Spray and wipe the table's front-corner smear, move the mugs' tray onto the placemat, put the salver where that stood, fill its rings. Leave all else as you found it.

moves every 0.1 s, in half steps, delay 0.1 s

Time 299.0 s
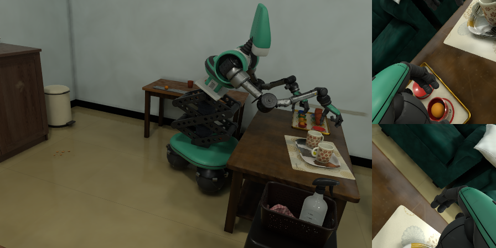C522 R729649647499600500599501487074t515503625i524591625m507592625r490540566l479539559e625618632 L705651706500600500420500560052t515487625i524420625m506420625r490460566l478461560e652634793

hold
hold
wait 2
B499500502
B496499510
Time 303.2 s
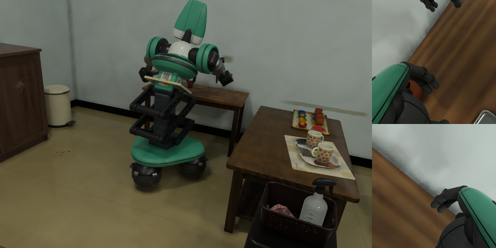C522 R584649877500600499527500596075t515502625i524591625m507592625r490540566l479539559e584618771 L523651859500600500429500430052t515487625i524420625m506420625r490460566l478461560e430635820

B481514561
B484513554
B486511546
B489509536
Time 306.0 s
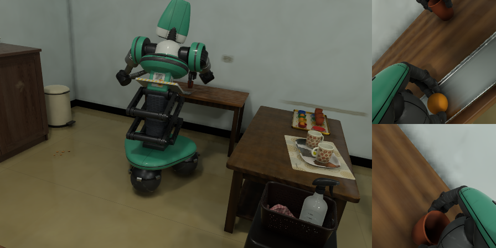C522 R523662893500600500500500600049t515513624i524576626m507578626r490540564l479539558e550622789 L471666859500600500450500413029t515474624i524431626m506430625r490460563l479460557e391637790

Rr500500497l500500498 Lt501491498r500500497l501499498
Ri500496500m500494499r500500497l500500498
R500492500r500500497l500501498 L500496500i500505499r500499497l500500498
R506462499500502500500 L500478500
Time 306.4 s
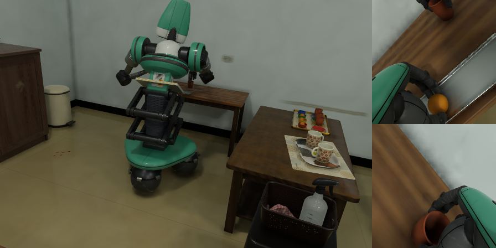C522 R523662893500600500500500600049t515512624i524575625m506577626r490540561l479539555e550622789 L471666859500600500450500413028t515475625i524432626m506432625r490460560l479459554e391637790

R517430498502504500500 L500454502
R538428496502506500500r500501498l500501498 L500428508502498500500r500499499l500499499
R561448496500510500500 L500414516500496500500
R578474493498510500500 L501416533500496500500
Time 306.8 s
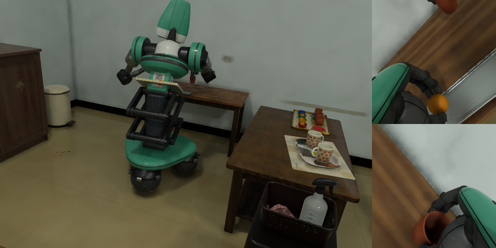C522 R529650893500600501504499600049t515512624i524575625m507577626r490540559l479541553e553619789 L471655860500600500451500413028t515475625i524432626m506432626r490459558l478459553e392636794

R579492494498508500500r499502499 L499426549500496500500
R550498495500506500500 L498450569500496500500
R517498498 L496476585500494500500
L497492592
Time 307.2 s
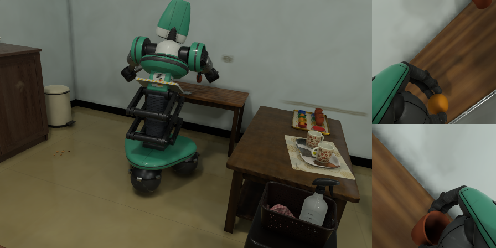C522 R542648892500600500509500600049t515512624i524575625m507577626r490542557l478541552e559618787 L471642872500600500454500411028t515475625i524432626m506432626r490458558l478459553e398632804

L497498594500496500500
L497498594502496500500
L498500590502496500500
L497500575502496499500
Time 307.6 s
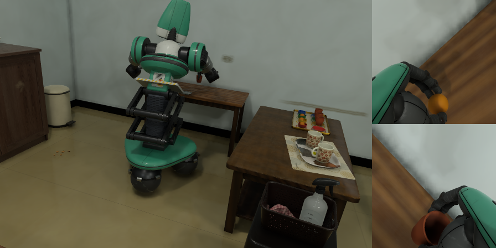C522 R542648892500600500509500600049t515512624i524575625m507577626r490542557l478541552e560618787 L471641893500600499456499410028t515475625i524432626m506432626r490458558l478459553e406627814

L497500557
L497498530
L500500508
L500500500t502490498r499499499
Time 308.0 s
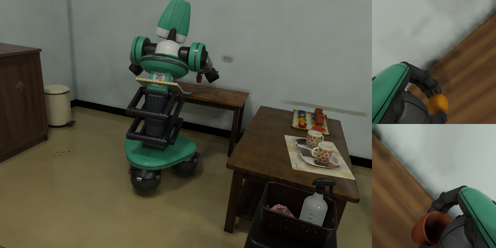C522 R542648892500600500509500600049t515512624i524575625m507577626r490542557l478541552e560618787 L470641903500600499457500410028t515475625i524432626m506432626r490458558l478459553e411622819

hold
hold
hold
B501500499
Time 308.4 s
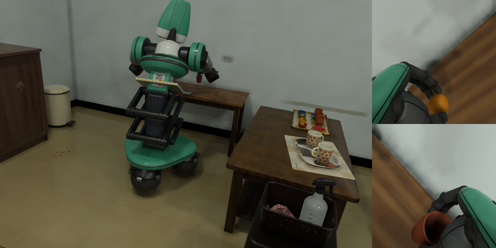C522 R542648892500600500509500600049t515512624i524575625m507577626r490542557l478541552e559618787 L470642903500600500457500410028t516475625i524432626m506432626r490458557l478458552e411623819

B503499494
B505497488
B508495481
B511494475
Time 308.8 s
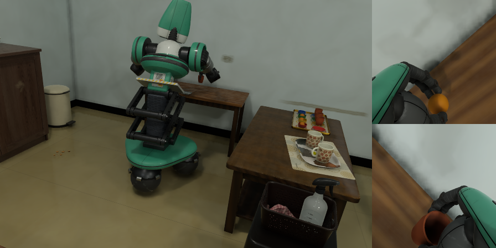C522 R548648891500600500512500599049t515512624i524575625m507577626r490542557l478541552e562618787 L476642904501600500455500411028t516475625i524432626m506432626r490458557l478458552e414623821

B514493469
B516492464
B518490458
B520489453
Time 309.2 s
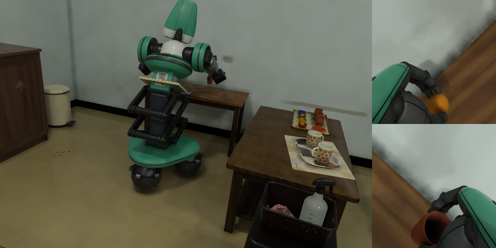C522 R567648889500600500520500598049t515512624i524575625m507577626r490542557l478541552e573618783 L497642907501600500448500415028t516475625i524432626m506432626r490458557l478458552e428623830

B522488448
B524486444
B526485440
B528485436
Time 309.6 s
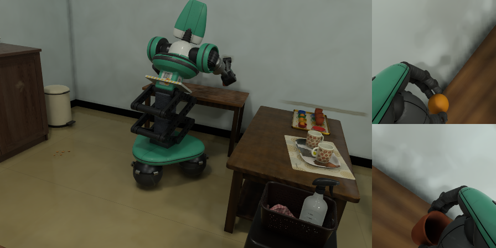C522 R606648877500600500537500593049t515512624i524575625m507577626r490542557l478541552e590618773 L540642908501600500433500425028t516475625i524432626m506432626r490458557l478458552e455623842

B529484433
B530483431
B530482429
B531482427
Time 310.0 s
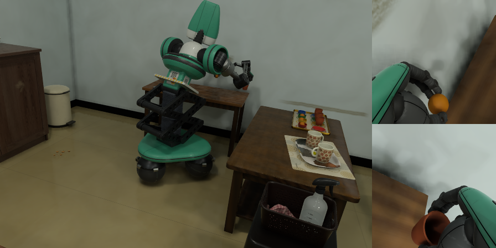C522 R643648858500600500553500585049t515512624i524575625m507577626r490542557l478541552e611618757 L583642900500600500421500439028t516475625i524432626m506432626r490458557l478458552e492623852

B531482426
B531482426
B531482426
B531482427
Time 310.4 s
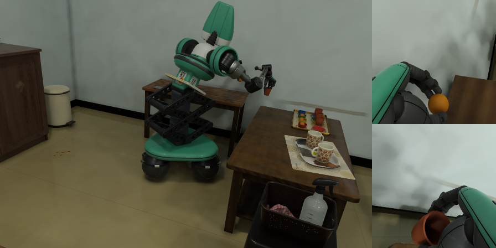C522 R687648821500600500573500569049t515512624i524575625m507577626r490542557l478541552e629618734 L641642877500600500408500460028t516475625i524432626m506432626r490458557l478458552e535623854

B531482428
B530483431
Lt501491498i499506498 B529484433
B527485436
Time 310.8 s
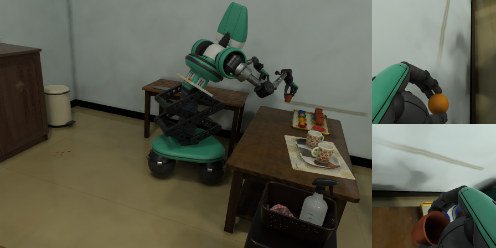C522 R717648782500600500586500551049t515512624i524575625m507577626r490542557l478541552e641618709 L684642846500600500402500481028t516475625i524432626m506432626r490458557l478458552e576623846

B526485439
B524486443
B523487448
B521489453
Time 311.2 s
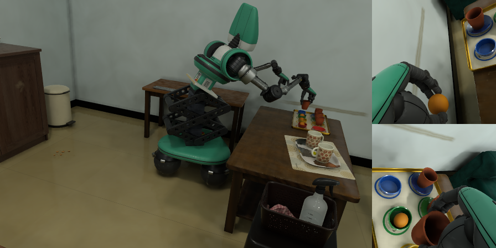C522 R735648744500600500594500535049t515512624i524575625m507577626r490542557l478541552e647618686 L714642813500600500400500499028t516475625i524432626m506432625r490458557l478458552e609623832

B518490457
B516492462
B514493469
B511494475
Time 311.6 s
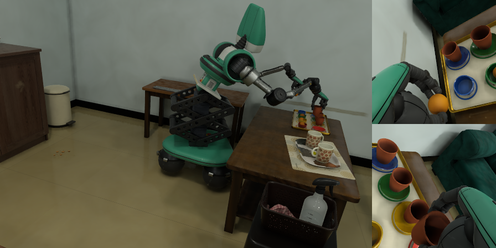C522 R743648716500600500597500523049t515512624i524575625m507577626r490542557l478541552e649618669 L731641788500600500401500512028t516475625i524433625m506432625r490458557l478458552e630623819

B508496481
Rt499508500 B505497487
B503499494
hold
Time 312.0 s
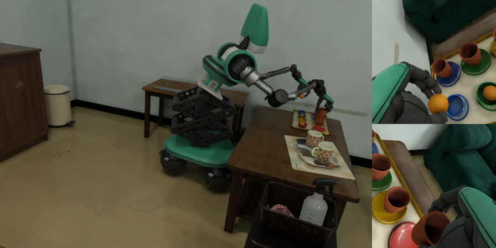C522 R745648705500600500598500518049t515512624i524575625m507577626r490542557l478541552e649618661 L737642777500600500401500517028t516475625i524433625m506432625r490458557l478458552e639623812

hold
hold
hold
hold
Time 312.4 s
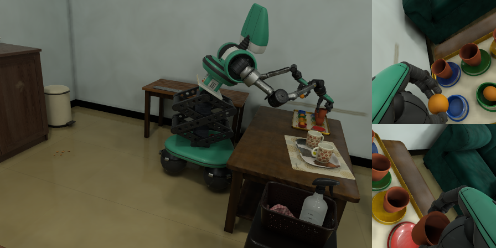C522 R746648705500600500598500518049t515512625i524574625m507577626r490542557l478541552e649618661 L737642777500600500401500517028t516475625i524433625m506432625r490458557l478458552e640623812

hold
L507518504
R500502500 L519538508
R503520497 L528560511
R504542491 L534574514
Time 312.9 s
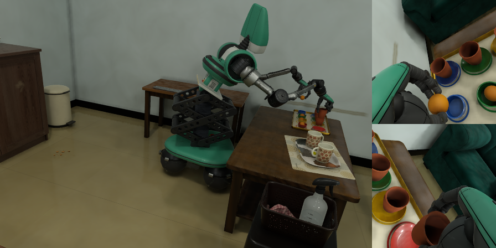C522 R746648705500600500598500518049t515512625i524574625m507577626r490542557l478541552e649618661 L739646778500600499401500517028t516475625i524433625m506432625r490458557l478458552e640623811

R505566489 L530582511
R507578489 L522580509502500499500
R503568495t501509499 L511566505
R500546498 L503546503
